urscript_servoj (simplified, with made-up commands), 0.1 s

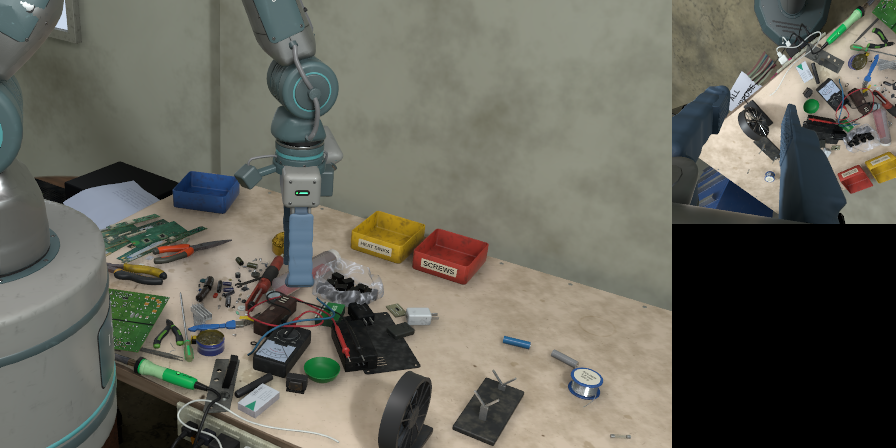R joints -3 25 132 -3 23 15, 425 18 1041, 0 -2 -100, 15 99 -2, 64. Torso joints 344. Camera 188 -929 1590, 26 85 -45, 96 -27 6
servoj([-0.0580, 0.4417, 2.2986, -0.0486, 0.3988, 0.2564])
rq_move(75)
set_torso([0.344])

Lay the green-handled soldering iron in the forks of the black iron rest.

servoj([-0.1725, 0.3591, 2.3889, -0.0653, 0.4069, 0.4995])
rq_move(97)
